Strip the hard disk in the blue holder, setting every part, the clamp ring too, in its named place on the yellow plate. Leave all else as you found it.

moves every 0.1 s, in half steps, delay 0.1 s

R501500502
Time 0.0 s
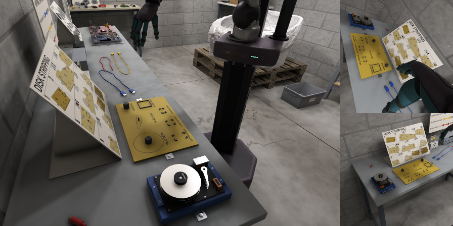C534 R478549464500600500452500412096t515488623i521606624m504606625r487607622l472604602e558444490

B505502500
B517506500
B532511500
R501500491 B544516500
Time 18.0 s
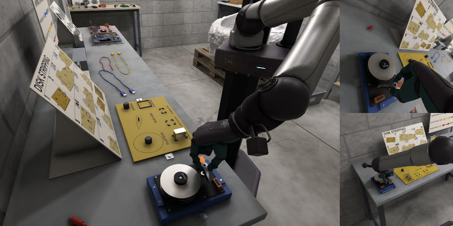C534 R521588335500600500408500540003t515534624i516560625m507545563r490542557l478541551e600497387

R457474558
R442486577
R432492590
R426496601
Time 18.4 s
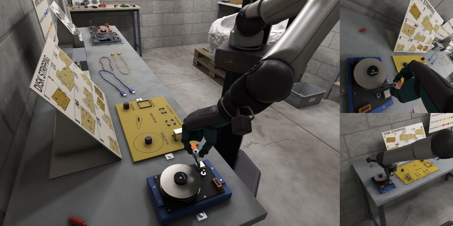C534 R515584343500600500408500539004t515534624i516560625m507545563r490542556l478542551e599491389

R423498605
R421498606
R421498606
R421500606
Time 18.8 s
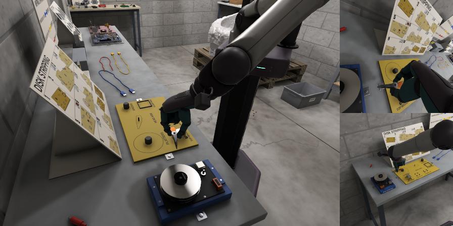C534 R501584361500600500408500539004t515534624i516560625m507545563r490542556l478542551e592485391

R423500605
R423504605
R423508605
R428516601
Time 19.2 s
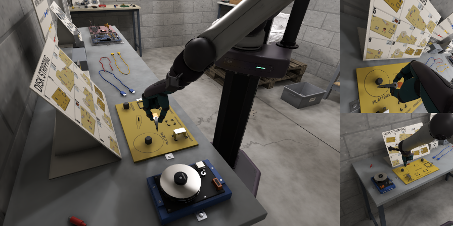C534 R488584378500600500408500539004t515534624i516560625m507545563r490542556l478542551e582480392

R433524592
R445532574
R457538558
R475540537
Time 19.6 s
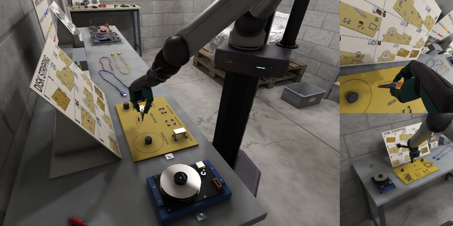C534 R475588394500600500408500539004t515534624i516560625m507545563r490542556l478542551e569479393

R486534523t502508498r500501500
R494524511
hold
hold
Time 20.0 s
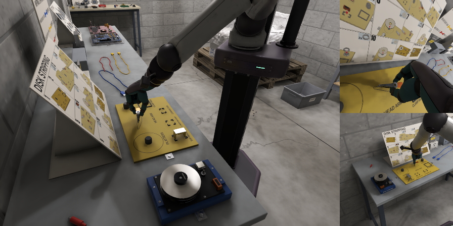C534 R472594399500600500408500539004t516534624i516560625m507545563r490543556l478542550e563482392

R501498502
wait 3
R501500502
R499502503
R499504503
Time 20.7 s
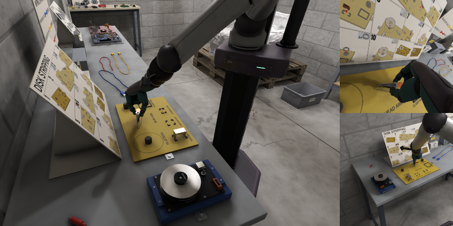C534 R472595399500600500408500540004t516534624i516560625m507545563r490543556l478542550e563483392

R499508503
R501510502
R501510502
R501510502
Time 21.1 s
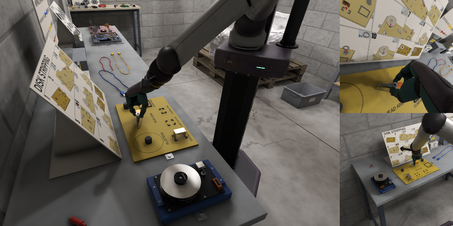C534 R472596399500600500408500539004t516534624i516560625m507545563r490543556l478542550e562484391

R501510502
R501512502
R501514502
R499512503
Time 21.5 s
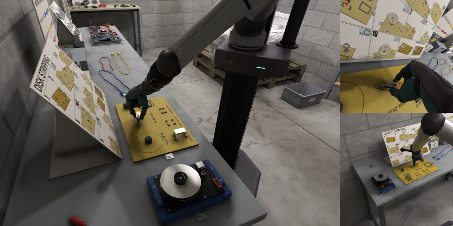C534 R472598399500600500408500539004t516534624i516560625m507545563r490543556l478542550e562485391

R499510503
R501506502
hold
hold
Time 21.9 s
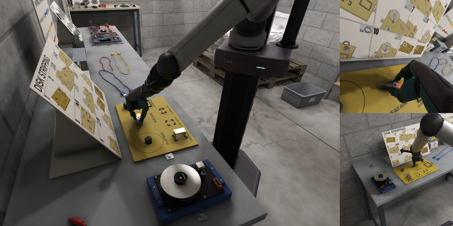C534 R472600399500600500408500539004t516534624i516560625m507545563r490543556l478542550e561486390

hold
hold
R499500503t500506498i500494498
Rt500502499i500498499
Rt500499500i500501500
